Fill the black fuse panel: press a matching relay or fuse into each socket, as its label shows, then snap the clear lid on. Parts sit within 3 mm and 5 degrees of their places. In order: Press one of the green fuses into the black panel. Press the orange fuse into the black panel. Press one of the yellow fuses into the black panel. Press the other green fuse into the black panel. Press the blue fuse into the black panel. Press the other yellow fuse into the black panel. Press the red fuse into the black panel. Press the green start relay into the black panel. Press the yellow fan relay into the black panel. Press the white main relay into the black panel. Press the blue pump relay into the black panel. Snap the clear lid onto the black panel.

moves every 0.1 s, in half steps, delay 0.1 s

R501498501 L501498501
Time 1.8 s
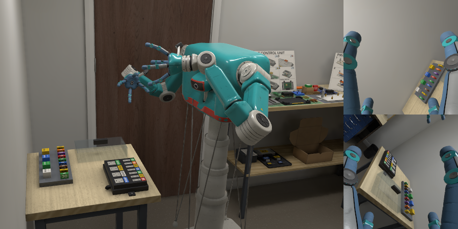C519 R456620689519511402405478479126t500427623i572500623m500572623r428500623e495649781 L481570593402511514514505599126t500573623i573500623m500427623r427500623e574610546

Ri502500499r498500499
Ri509500496r491500496
Ri512500494r488500494
Ri520500487r480500487
hold
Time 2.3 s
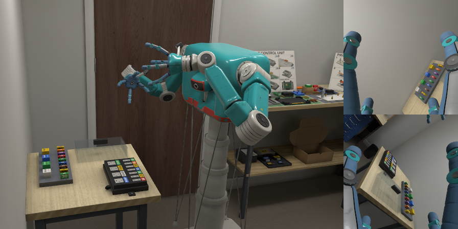C519 R456620689519511402405478479126t500427623i582500619m500572623r418500619e495649781 L481570593402511514514505599126t500573623i573500623m500427623r427500623e574610546

hold
Ri506500496r494500496
hold
hold
B501500503
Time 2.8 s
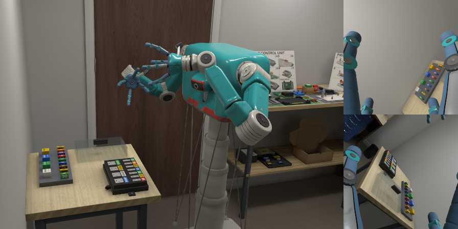C519 R456620689519511402405478479126t500427623i596500609m500572623r404500609e495649781 L481570593402511514514505599126t500573623i573500623m500427623r427500623e574610546

B502500509
B504500520
R501496499 L503496500 B507501531
L504496498 B509502540
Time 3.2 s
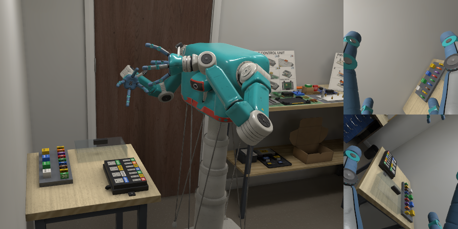C519 R455620686521511403405478477126t500427623i596500608m500572623r404500608e492649779 L482570591401511511512505599126t500573623i573500623m500427623r427500623e576610546

B511502546
B513503553
B514504558
R501498499 B516506562
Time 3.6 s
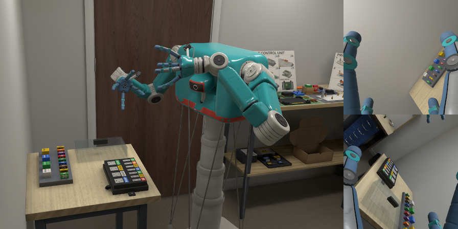C519 R451620669535511407410478463126t500427623i596500608m500572623r404500608e475649766 L492570578401511497498505600126t500573623i573500623m500427623r427500623e591610548

L501500499 B517508564
B518509563
B519511562
B520513560
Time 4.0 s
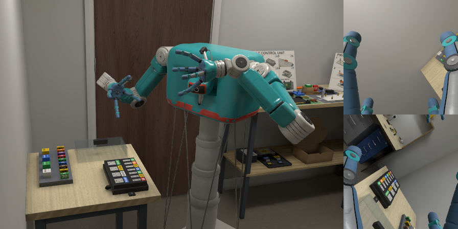C519 R451620645553511416419478446126t500427623i596500608m500572623r404500608e451649741 L509570564403511477478505597126t500573623i573500623m500427623r427500623e616610556

B521515561
B521517562
B521518559
B521520556
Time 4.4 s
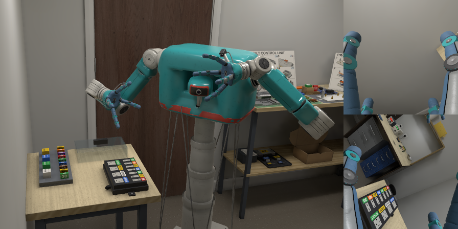C519 R457620613573511433436478426126t500427623i596500608m500572623r404500608e433649710 L534570550413511452453505588126t500573623i573500623m500427623r427500623e636610569

B519521552
B518523547
L501496501 B516525539
B514526532
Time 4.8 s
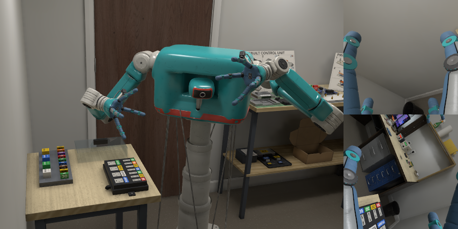C519 R467620588586511450453478414126t500427623i596500608m500572623r404500608e423649677 L556570544425511435435505576126t500573623i573500623m500427623r427500623e652610583

L500498500 B511527525
B509529516
B506530506
L499498499 B503531497
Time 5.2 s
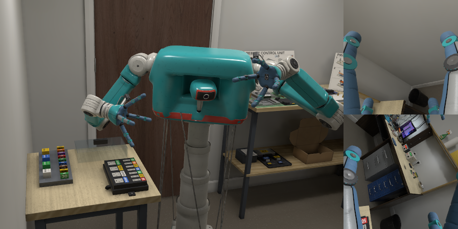C519 R476620573592511463466478409126t500427623i596500608m500572623r404500608e420649655 L571570541435511425425505566126t500573623i573500623m500427623r427500623e660610594

R499498504
hold
hold
hold
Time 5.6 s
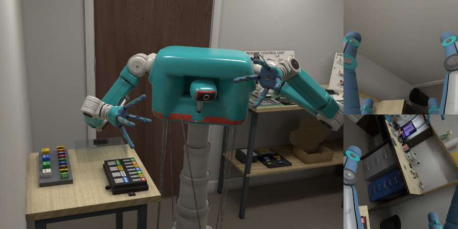C519 R475620571592511462465478409126t500427623i596500608m500572623r404500608e420649655 L570570539434511425425505566126t500573623i573500623m500427623r427500623e659610591

hold
hold
R487468491512508508500t500503500m500498500 B500500500
R474442481522516517500t500511500m500489500
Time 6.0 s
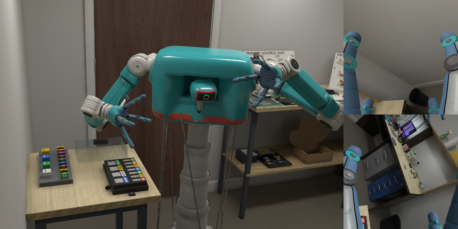C519 R475620572592511462465478409126t500427623i596500608m500572623r404500608e420649655 L569570539434511425426505567126t500573623i573500623m500427623r427500623e659610591

R465454476527518521500t500512500m500488500
R462478479527518521500t500510499m500490499 L504498504
R460492485525518520500t500507499m500490499
R454502485526520519500t500506500m500489500
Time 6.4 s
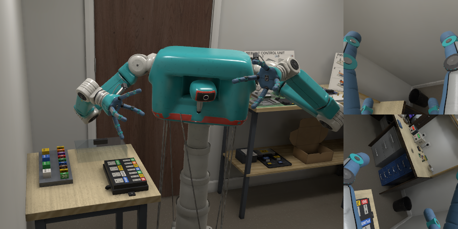C519 R468612566583532455456489411107t500440623i596500608m500560623r404500608e408636649 L569570538434511426426505567126t500573623i573500623m500427623r427500623e659610591

R447508487528520520500t500505500m500488500
R443510491527518521500t500505500m500488500
R440510497525518520500t500507500m500488500 L499496504
R436510502525520520500t500508500m500488500
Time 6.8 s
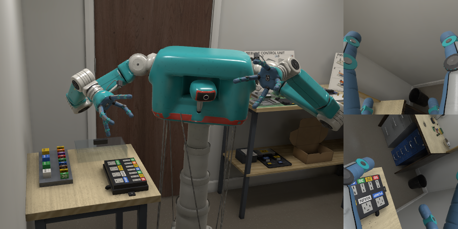C519 R457615563570553453445499417087t500447623i596500608m500547623r404500608e400624647 L570570539434511425426505567126t500573623i573500623m500427623r427500623e660610592

R432514503527520521500t500508500m500488500 L497496500
R432516503527520521500t500508500m500488500
R432516509527518521500t500510500m500489500
R433516512527518521500t500512500m500495500 L500498503
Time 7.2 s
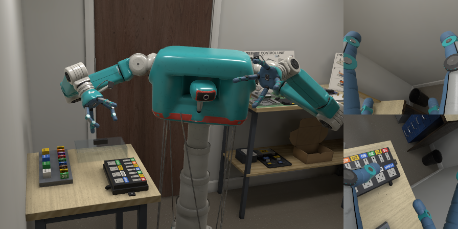C519 R442618563554571456433505426063t500457623i596500608m500533623r404500608e394614648 L569570539434511425426505567126t500573623i573500623m500427623r427500623e659610591

R430518515528520520500t500512500m500496500
R430522518526520519500t500506500
R432532522527518521500t500508497i498500502m500484494r502500502
R433544526527518521500t500503500i500500501m500499500r500500501
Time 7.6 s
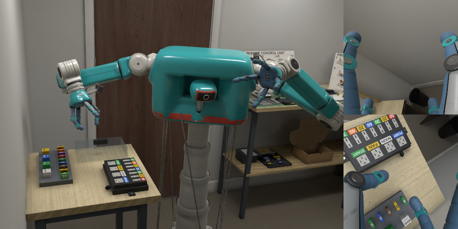C519 R428623566539585464423508436044t500469623i596500608m500527623r404500608e391605650 L569570539434511425426505567126t500573623i573500623m500427623r427500623e659610591

R435548527525518520500t500508498i499500501m500490496r501500501
R436552529525518520500t500517493i497500502m500480489r503500502
R438554533527518521500t500500501i501500499m500501500r499500499
R439554534527520521500i503500497m500512505r497500497
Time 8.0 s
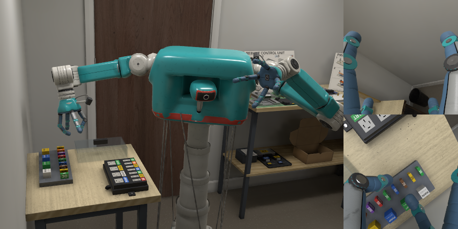C519 R411634572519596480413506451019t500480620i594500611m500513618r406500611e389600653 L569570539434511425426505567126t500573623i573500623m500427623r427500623e659610591

R442552540527520521500i503500497m500517507r497500497
R449548538525518520500i503500497r497500497
R466532523516510512500i503500497
R482512505
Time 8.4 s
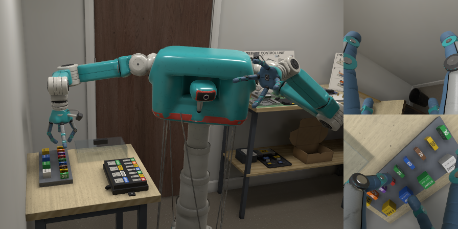C519 R399646581502600498407501464036t500475623i593500611m500524623r407500611e389599654 L569570539434511425426505567126t500573623i573500623m500427623r427500623e659610591

hold
hold
R500496500
hold
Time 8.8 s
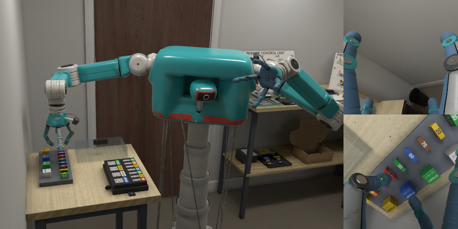C519 R396648581500600500406500465038t500475623i593500611m500526623r407500611e389599653 L569570539434511425426505567126t500573623i573500623m500427623r427500623e659610591

R501500501
R503514500
R506530500500502500500
R507544498
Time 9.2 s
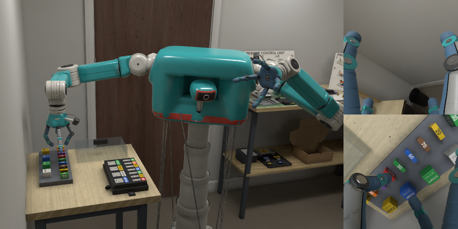C519 R396650581500600500406500465038t500475623i593500611m500526623r407500611e389600653 L569570539434511425426505567126t500573623i573500623m500427623r427500623e659610591

R507550498
R506548500
R503542500
R501532501
